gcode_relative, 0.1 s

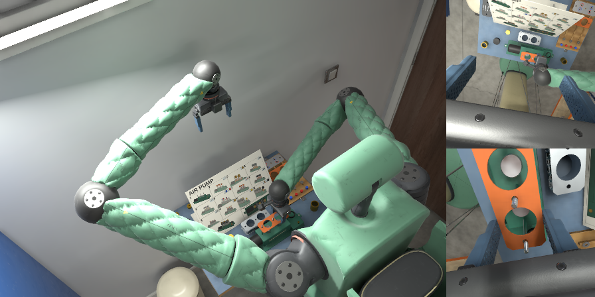R 443 -35 139, 0 1 -100, 100 2 0, 55. L 632 114 709, 0 0 -100, 0 -100 0, 110. Base. Camera -205 496 1636, 58 -28 -76, -53 -84 -10

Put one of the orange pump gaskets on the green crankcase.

T1 G91 G1 X-0.2 Y-0.3 Z-12.6 A0.0 B0.0 C0.0 S52.7
